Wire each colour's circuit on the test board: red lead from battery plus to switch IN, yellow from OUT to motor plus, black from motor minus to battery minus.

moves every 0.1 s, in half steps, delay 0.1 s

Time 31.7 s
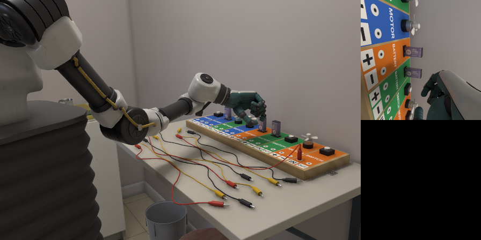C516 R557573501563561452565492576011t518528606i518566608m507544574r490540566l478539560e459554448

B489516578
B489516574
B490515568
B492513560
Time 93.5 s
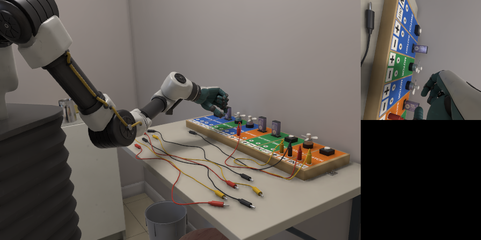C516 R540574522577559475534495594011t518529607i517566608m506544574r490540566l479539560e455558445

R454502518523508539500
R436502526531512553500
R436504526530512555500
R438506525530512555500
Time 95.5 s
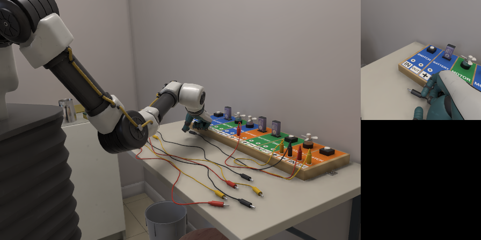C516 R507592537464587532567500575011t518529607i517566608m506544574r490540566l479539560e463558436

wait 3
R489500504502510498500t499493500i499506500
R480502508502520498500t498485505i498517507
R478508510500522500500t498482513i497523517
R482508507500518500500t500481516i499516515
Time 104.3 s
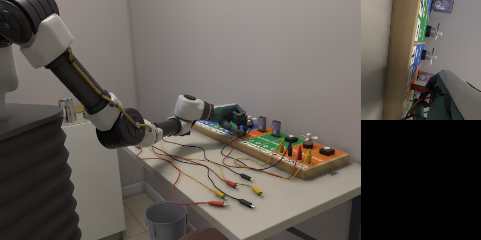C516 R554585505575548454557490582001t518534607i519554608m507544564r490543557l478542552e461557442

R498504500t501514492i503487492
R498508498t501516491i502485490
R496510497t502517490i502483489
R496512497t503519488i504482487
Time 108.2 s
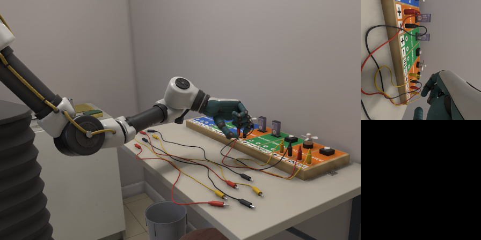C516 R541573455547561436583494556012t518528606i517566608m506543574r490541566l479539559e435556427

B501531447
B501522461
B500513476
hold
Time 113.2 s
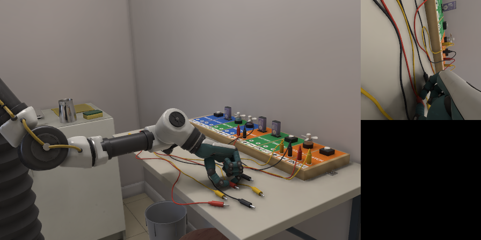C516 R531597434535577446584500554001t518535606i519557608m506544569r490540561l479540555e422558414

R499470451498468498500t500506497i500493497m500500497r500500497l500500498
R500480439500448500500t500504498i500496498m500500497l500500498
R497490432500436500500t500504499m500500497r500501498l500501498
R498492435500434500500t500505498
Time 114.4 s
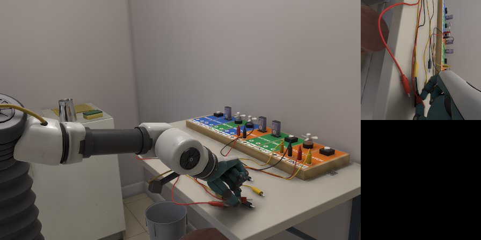C516 R532594408564576491513501599002t517535606i518557608m506545563r490542556l478542551e428529365

R499506471500474500500
R498516477502484500500t501507496i502493496
R497518483502492500500
Rt500504498i500496498
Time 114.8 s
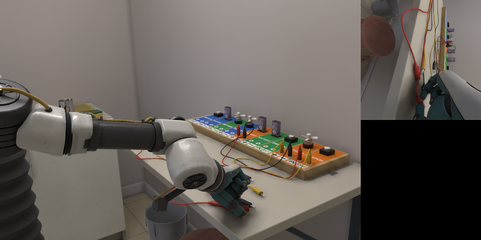C516 R533597403565576500501500600001t518535606i519557608m506545563r490543556l478542551e431527366

Rt500503499m500499501
Rr500500501l500500501
Ri501497498m500499502
R498498502
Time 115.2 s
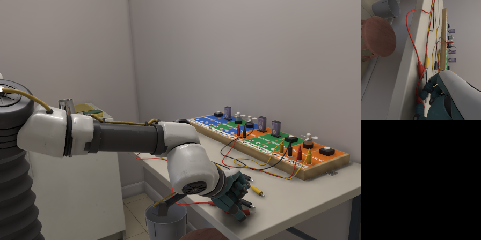C516 R533597403565576500500500600001t518535606i519557608m506544564r490543557l478542552e431527366

hold
Rt500502499i500498499
R498496502t500499500i499500500m500500499
R498490502502504500500t500497500i499502500
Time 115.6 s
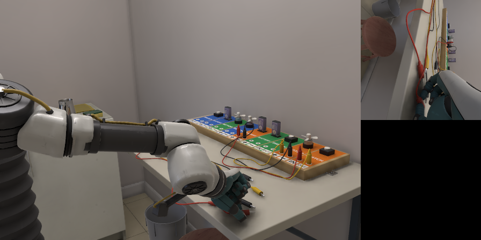C516 R533598403564576500500500600001t517534606i518558608m506544565r490543557l478542552e431527366

R498480502504512503500t500495500i499504500
R498474502509524508500t500493501i499508500m500500502r500499502l500499501
R498476502512536512500t500496500m500500506r500498504l501498503
R498482502515542515500m500499507r500500504l500499502
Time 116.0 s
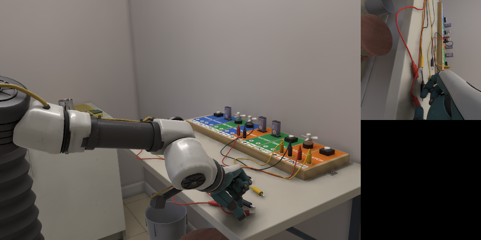C516 R532595402560580495514495599012t517528607i517565608m506544566r490542559l478541553e430524363

R499484504515546517500i500501500m500500506r500500504l501498503
R499484504515548519500m500500504r500500503l501498503
R499484504517550519500m500500503
R500486502515548519500r500500502l500500502
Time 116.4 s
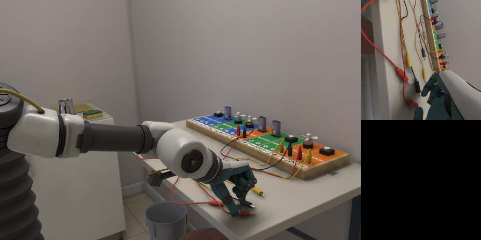C516 R532592402547587487544489589012t517528606i517566608m506544573r490541563l479538557e427527363

R498486502516554521500
R498486502519564528500r500500502l500500501
R500486500523574531500r500499501l500500501
R500486500526582534500
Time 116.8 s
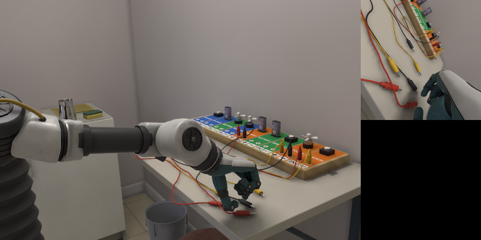C516 R532591402525595484577491563012t517528606i517566608m506543574r490541565l479538558e428531366

R498490498528588534500r500499501l500501501
R496490499528590532500
R496492499527590528500
R492494500528590512500
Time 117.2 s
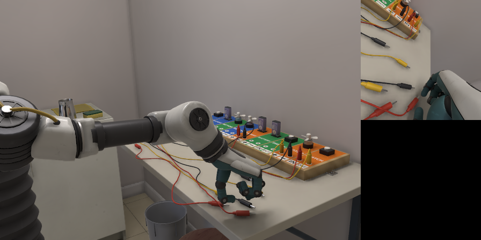C516 R530590402496600499600504501012t517528606i517566608m506543574r490540566l478539559e431535374

R488500500525590495500
R482502499522592480500
R482502501521594474500
R484500501520596471500
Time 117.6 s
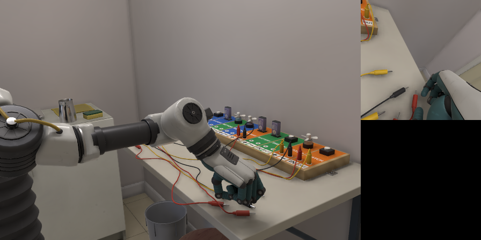C516 R528591402512599512583497444012t517528606i517566608m506543574r490540566l478539559e427541377

R485500503520594471500
R485502503518594471500
R485504503518594471500
R485504503518596471500
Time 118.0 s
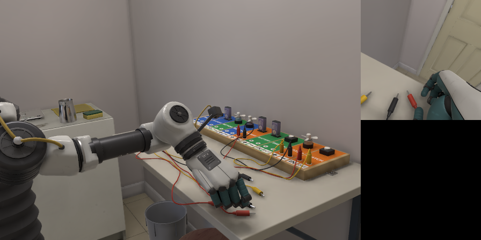C516 R527591402535593510540495409012t517528606i517566608m506543574r490540566l478539559e424551389

R487502504517588473500
R489500504512556482500
hold
hold
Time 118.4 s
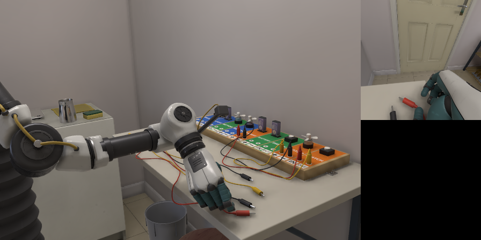C516 R525592402549587500500500400012t517528606i517566608m506543574r490540566l478539559e426553400

R498496500500500500500
Rt500501501i500498500
R508504500500506500500t500501500i500498499
R522516500500512500500t500504499i501496498m500500498r500500498l501500499
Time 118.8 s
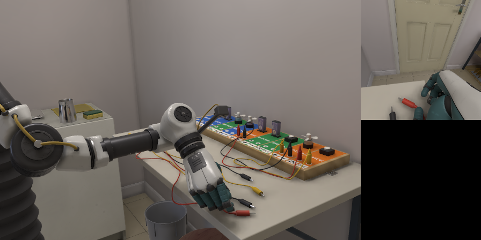C516 R526592402548587499498500400010t518529606i518564608m506543574r490540566l478539559e426553401

R529524499500516500500t500501499i500498499m499500500r499500500l501500500
R524524501500512500500t500504499i500496499m500500499r500500498l500500499
R514520501500508500500t500499501i500501501m500500501r500500501l500500501
R504516499t500502500i500498500r500500499l500500499
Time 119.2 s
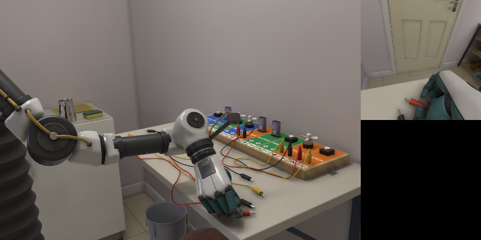C516 R531597402548588496491500400006t518531606i518562607m506543573r490540565l479539559e432551410

R498508500t500499501i500501501r500500501l500500501
R496502499
hold
Ri500501500
Rm500500501
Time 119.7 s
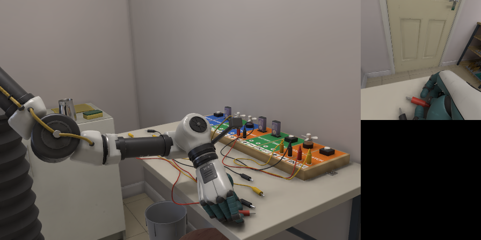C516 R531599402548588496490500400008t517531607i518563608m506543574r490540566l478539560e432551411

hold
Rt500501500i500499500
R498498502t500505500i500495500
R498500502
Ri500495500
Ri501495500
Rt500499499i500498499m500500499
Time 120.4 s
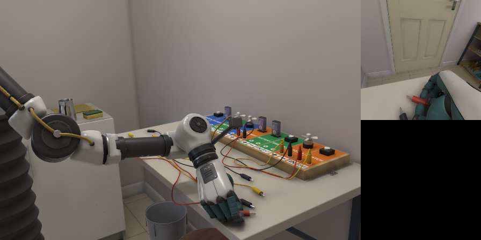C516 R531599402548587495490500400001t518535607i518559608m506543574r490540566l478539560e432551411

Rt500502497i501496497m500500497r500500498l501500498
R498500500t500505496i501494496r500500497
Ri501496498m500500497l501500497
Rt500503500i500497500m500500497r500500497
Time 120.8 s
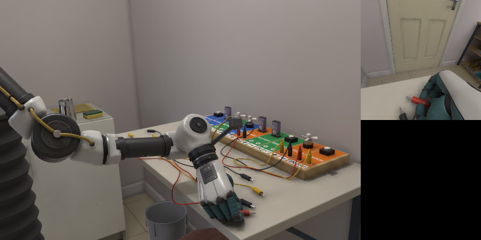C516 R531599402548588496490500400000t518535605i519557606m506543571r490540563l479539557e432551411

R496492501498498502500t500503500m500500497r500500497l500500497
R496472501489490506500t500502500i500498500m500500497r500500497
R497450504482482511500m500500497r500500497l500500498
R498426508477476514500m500500497r500501498l500501498
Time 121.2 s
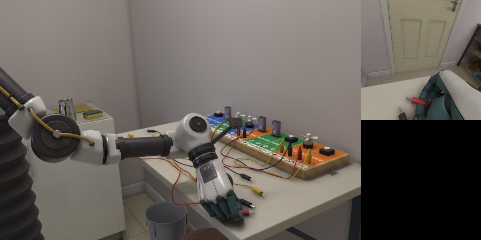C516 R531595402545589493496494400001t517534606i518557608m506543567r490540560l479539554e432551410

R497416516475474514500t501504499i501497499m500501498
R498410520475474514500l500501499
R498416522477478512500r499502499
R497442514484486507500i500496498
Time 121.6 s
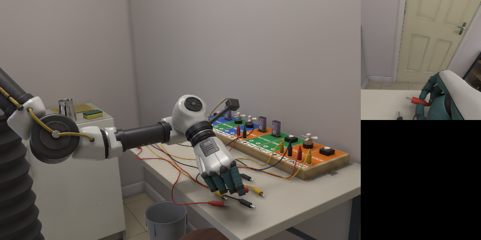C516 R530580405539591486514479403001t518535606i519557608m506544565r490541559l478541553e432550410

R497474506t500504498
hold
R498496500500500500500
Rt501503498
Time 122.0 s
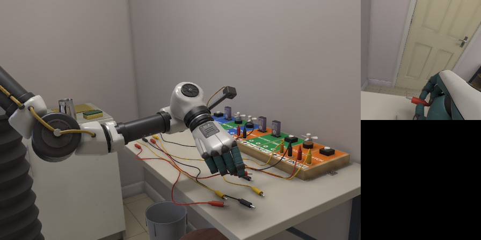C516 R530577405538591484517476404001t518535606i518557608m506544565r490542558l478541553e433550410

hold
B500500501
B505504509
B512511523
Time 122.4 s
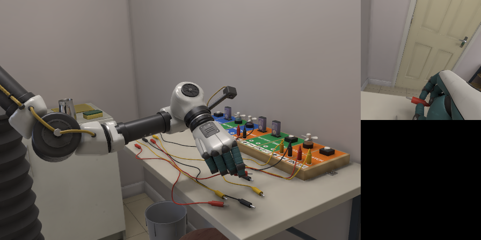C516 R530577406538591484517476404001t518535606i518557608m506544565r490542558l478541553e433550411

B521520540
B528527555
B534533565
B537536572
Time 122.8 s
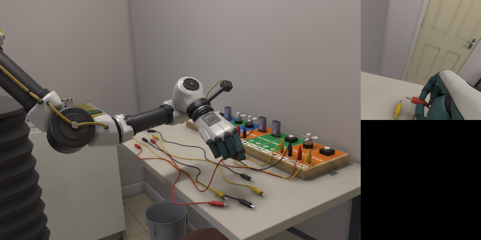C516 R535577441539591489529476407001t518535606i518557608m506544565r490542558l478541553e438550439

B537537573
B534535570
B530530560
B524524549
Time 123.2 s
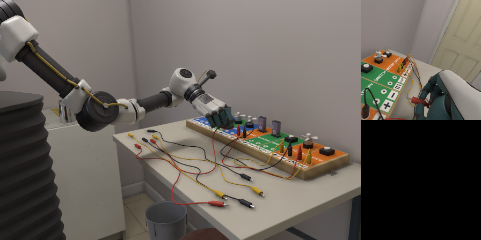C516 R534577501541591496547476415001t518535606i518557608m506544565r490542558l478541553e440550476

B517516534
B508508517
hold
hold
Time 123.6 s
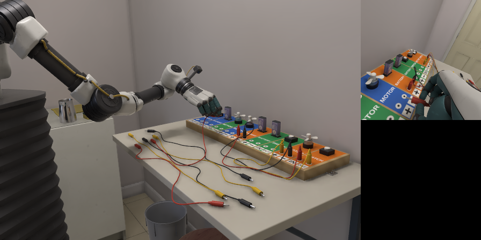C516 R530577524541591500553476419001t518535606i518557608m506544565r490542558l478541553e439550488

hold
hold
hold
hold
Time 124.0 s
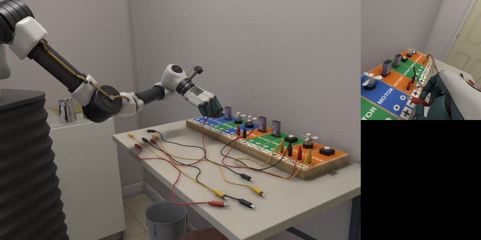C516 R530577523541591500553476419001t518535606i518557608m506544565r490542558l478541553e438550488

hold
hold
hold
hold
